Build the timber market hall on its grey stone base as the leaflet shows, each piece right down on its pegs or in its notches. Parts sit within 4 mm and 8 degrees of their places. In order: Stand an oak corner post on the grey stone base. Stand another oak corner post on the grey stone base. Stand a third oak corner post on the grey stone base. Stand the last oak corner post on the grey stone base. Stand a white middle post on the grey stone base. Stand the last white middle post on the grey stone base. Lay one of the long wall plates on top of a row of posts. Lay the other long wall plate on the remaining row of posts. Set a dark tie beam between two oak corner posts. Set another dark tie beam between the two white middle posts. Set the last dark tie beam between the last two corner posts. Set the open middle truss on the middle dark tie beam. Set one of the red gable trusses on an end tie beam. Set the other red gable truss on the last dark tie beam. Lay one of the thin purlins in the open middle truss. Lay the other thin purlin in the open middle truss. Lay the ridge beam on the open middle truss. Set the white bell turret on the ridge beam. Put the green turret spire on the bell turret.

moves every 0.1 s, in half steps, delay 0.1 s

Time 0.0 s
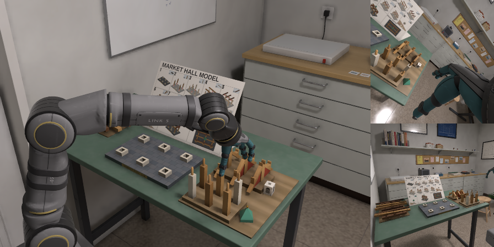C528 R529632437500600500572500569081t513490603i518589604m503590605e435583402

hold
B503504504
B509515513
R501500504 B518530525
B524541534
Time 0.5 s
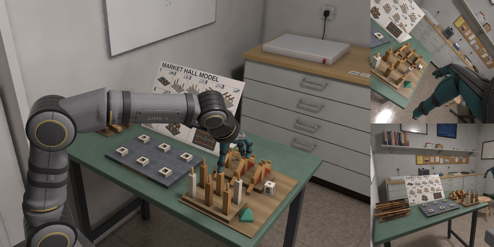C528 R527632443500600500571500571081t513490603i518589604m503590605e435583405

B526544537
B523540534
B517529526
B509515513
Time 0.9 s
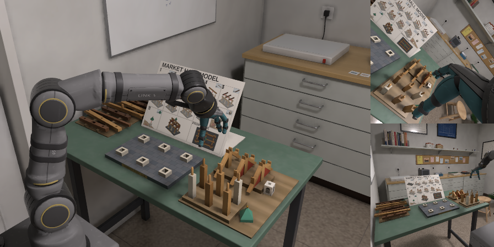C528 R516632475500600500564500577081t513490603i518589604m503590605e428583425

hold
hold
hold
hold
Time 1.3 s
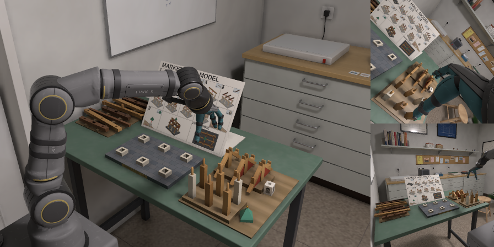C528 R514632478500600500563500578081t513490603i518589604m503590605e427583430

hold
hold
R500510508t500502501i500498501m500498500
R501524519t500507501i500493501m500492500
R499546537t500511501i500489501m500488500
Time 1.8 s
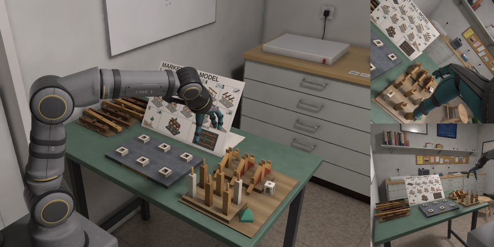C528 R514632479500600500563500578081t513491604i518588605m503589605e427583430

R499566551t500513500i500488500m500488500
R497588567t500512500i500489500m500488500
R497602576t500512500i500489500m500488500
R498606572500502500500t500513500i500488500m500488500
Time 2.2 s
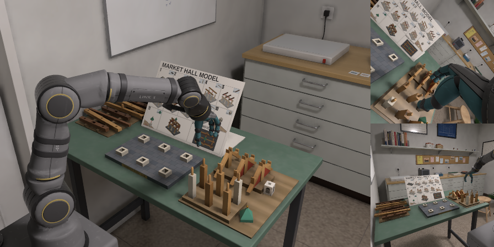C528 R514643486500600500563500578055t513505604i518573605m503573605e429584432

R498598557t500512500i500489500m500488500
R499582537t500505500i500498500m500499500
R499562520t501517497i500490498m500495499
R499538510t500502500i500497500m500497500
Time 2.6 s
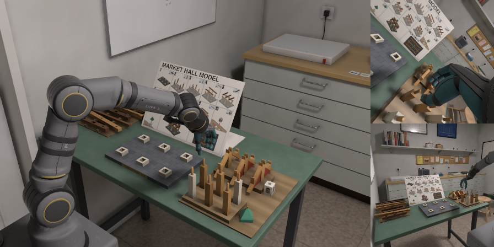C528 R514658495500600500563500578034t513517605i518563606m503563605e434586437

Rt500507499i500493499m500495499
Rt501516495i499487497m500491498
Rt500497500i500501500m500499500
hold
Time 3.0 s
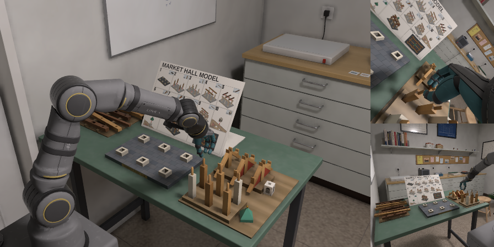C528 R514661496500600500563500577010t513531602i517551603m503556604e435586439

Rt499488503
R500502498
R500514498
R500530498
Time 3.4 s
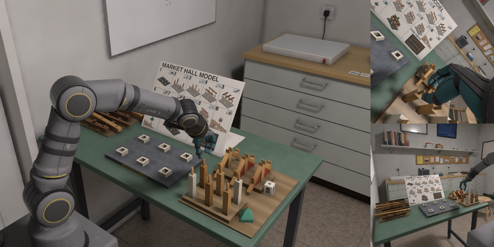C528 R514661496500600500563500577026t513520605i518559605m503559605e435586439

R500550498500498500500
R502564499
R500566498
R500558498
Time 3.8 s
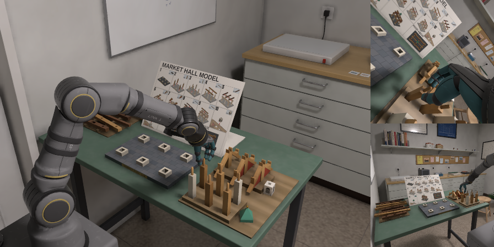C528 R514669496500600500563500578027t512519605i518559605m503559605e437587439

R500542500
R500528500
hold
hold
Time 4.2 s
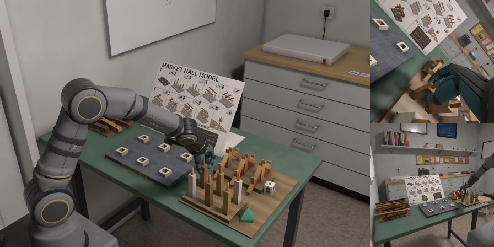C528 R514676496500600500562500578027t512519605i518559605m503559605e441589440

hold
hold
R502500500t500507500i500496500m500496500
R501502502
Rt500507500m500495500
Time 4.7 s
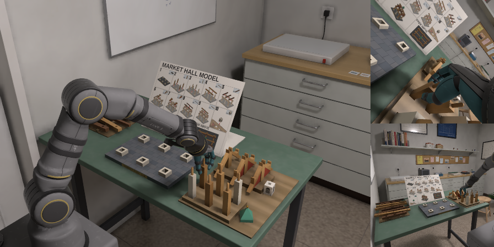C528 R514676496500600500563500578022t512522605i518557605m503557605e441589440

Rt500506499i500496500m500495500
Rt500503500i500496500m500495500
Rt500501500i500500501m500499500
Rt500505498i500499499
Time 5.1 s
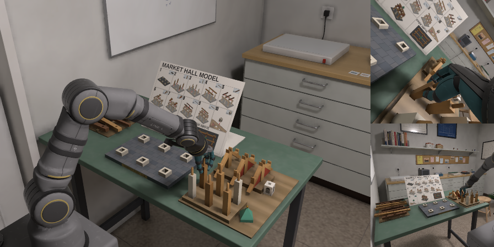C528 R514676496500600500563500578015t513525605i518554605m503553606e441589441

R500498500t501511497i500497499m500499499
R500488500t501512496i500494498m500497498
R500474500m500496498
R497458505i500493498m500495498
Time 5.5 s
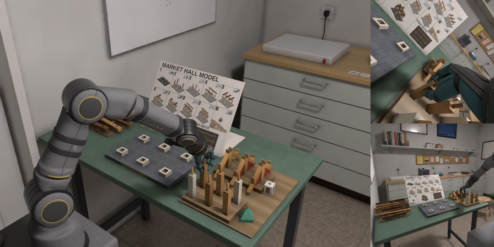C528 R514676496500600500563500578014t513528604i518554605m503554605e441589441

R490448514
R471452540500500502500
R452460566
R433476592
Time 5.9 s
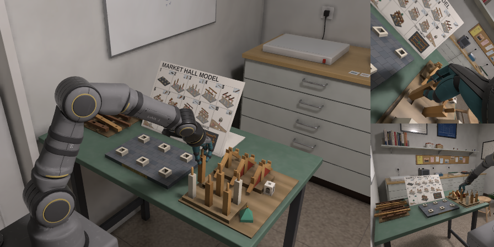C528 R511669499500600500563500578014t513528604i518554605m503554605e438588440

R422484610
R414490620
R411494624
R409494623
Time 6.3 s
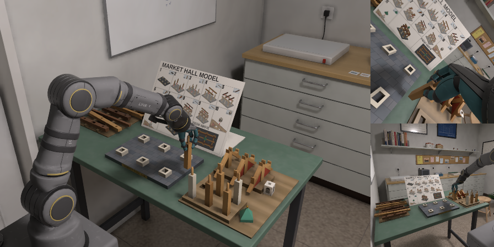C528 R499666516499600499562501578014t513528604i518554605m503554605e433587445

R409494623
R409494623
R409494623
R408494625502502499500
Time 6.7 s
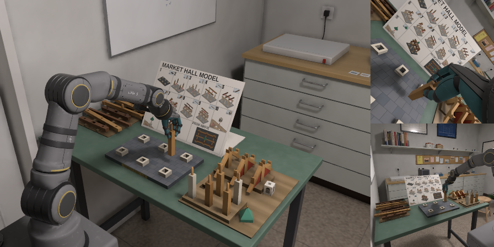C528 R485665535499600499562501578014t513528604i518554605m503554605e429590453

R409496623
R411496624
R411496622
R417498615
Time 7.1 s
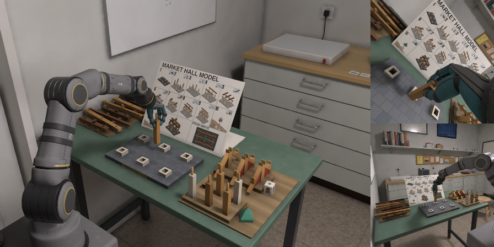C528 R471664555500600500563500577014t513528604i518554605m503554605e424595464

R425502601
R444508574
R463512548
R481512526
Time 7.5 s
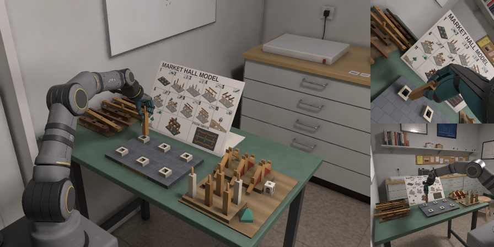C528 R459665570500600500563500577014t513528604i518554605m503554605e420604474

R493510513
hold
R500502502
hold
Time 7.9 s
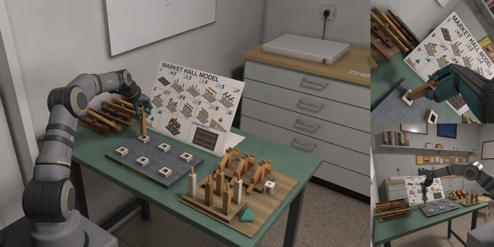C528 R458667573500600500563500577014t513528604i518554605m503554605e420607477

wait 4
R502498499
hold
R503498497
hold
hold
R502498499
hold
hold
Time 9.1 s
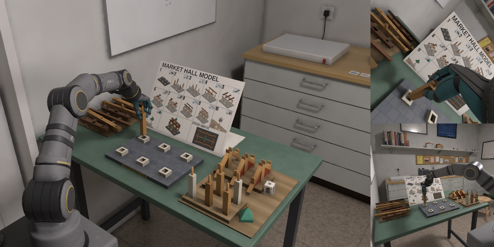C528 R458667573500600500563500578014t513528604i518554605m503554605e420607477

R499502496502496499500t500509498i499492498
R498508493505492495500
R498512493505490495500
R499516496
R500514498
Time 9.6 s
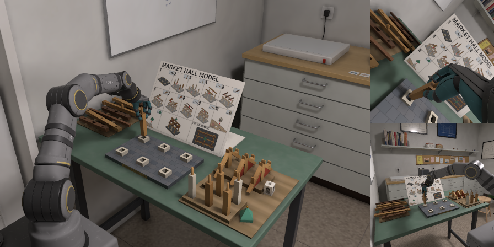C528 R457668572502600502561497579014t512527605i518553605m503553605e419606476

R500514498t501511497i500494498m501496499
R500518498
R500524498
R502526499
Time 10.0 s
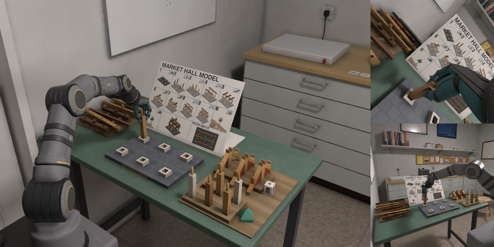C528 R457670572502600503559496580014t512527605i518553605m504553605e419605475

R502522500
R502514499
hold
hold
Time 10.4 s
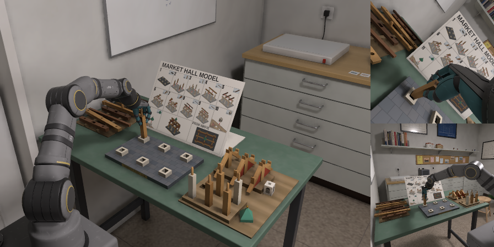C528 R457673572502600503559496580014t512527605i518553605m504553605e419606476

hold
R502496500
R502490500
R502486500
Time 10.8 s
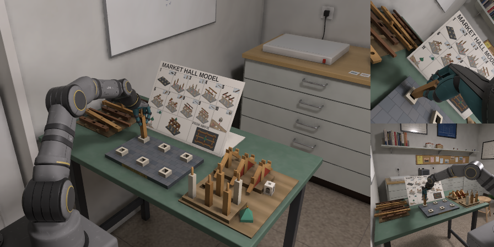C528 R457673572502600503559496580013t512527605i518552605m504553605e419606476

R502482499
R502484499
hold
hold
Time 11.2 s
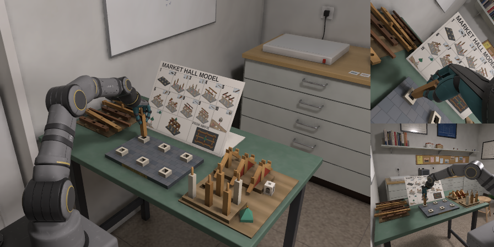C528 R457671572502600503559497580014t512527605i518553605m504553605e419606476

Rt502511496i499495498
hold
hold
hold
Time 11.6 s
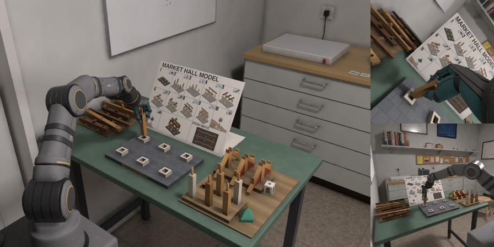C528 R457671572502600503559496580014t513527604i517553605m504553605e419606476

hold
R500502500495504503500
R500506500492506506500
R502510500
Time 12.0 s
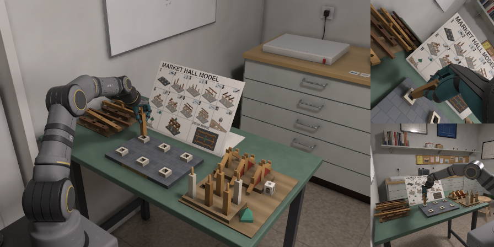C528 R457671572502600502560497580013t513527604i517553605m504553605e419606476

R502512500495502505500
R502514500
R502516499
R502512499
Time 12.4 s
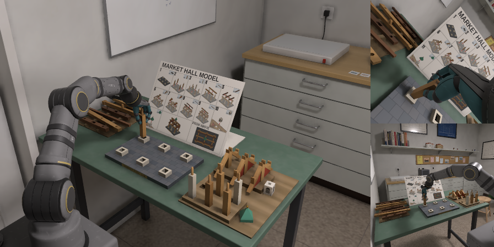C528 R457673572499600499561501579013t513527604i517554605m504553605e420608477

hold
hold
hold
R500508498500496500500
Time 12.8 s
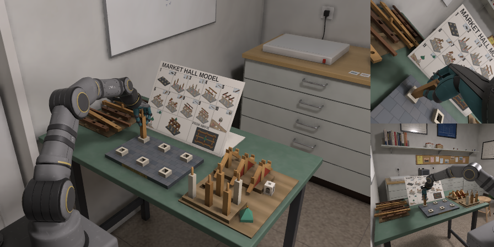C528 R457674572499600499561502579013t513527604i517553605m504553605e420609478

R500514498500492500500
R500518498
R500514498
hold
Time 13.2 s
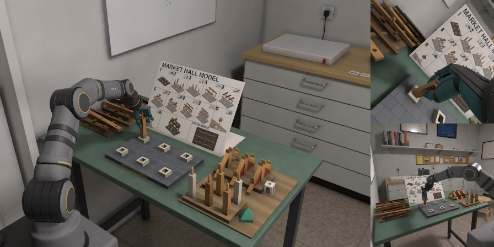C528 R457676572499600498559502581013t513527604i517553605m504553605e421609478

Rt500510498m500496498
hold
hold
Rt500505498i500497499m500498499
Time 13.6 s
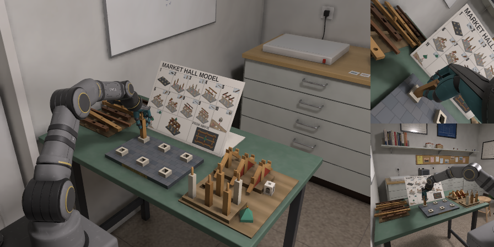C528 R457677572499600498559502581014t513527605i517553605m504553605e421609478

Rt500500499i500500501m500500501
Rt500499499i500501500m500501500
Rt500499500i500502500m500502500
Rt500498500i500502499m500502499
Rt500497500i500503500m500503500
Rt500496500i500504500m500504500
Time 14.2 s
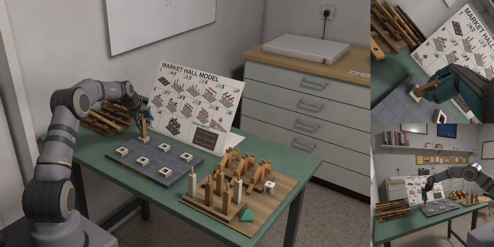C528 R457677572499600498559502581017t513525604i517555605m504555605e421609478

Rt500496500i500503500
Rt500497500i500501500
hold
hold
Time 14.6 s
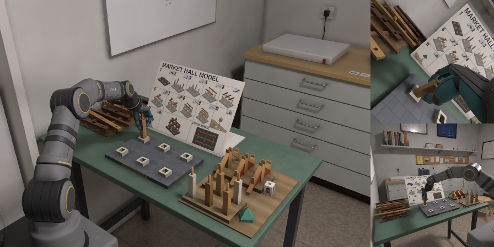C528 R457677572499600498559502581026t513520604i517559605m504559605e421609478

hold
R502492500
R502482500
R502462499
R502438499m499500500
R504416493
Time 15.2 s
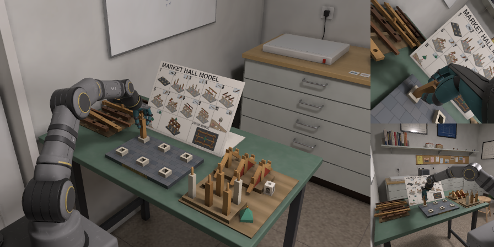C528 R457675572499600498559502581026t513520604i517559605m504559605e421608478

R509400488
R521400468
R538412441
R553436414500502500500
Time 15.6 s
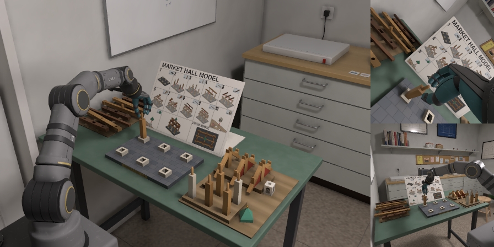C528 R458661571499600499559501581026t513520604i517559605m503559605e421604474

R565460393
R572480380
R576494373500502500500
R578502371
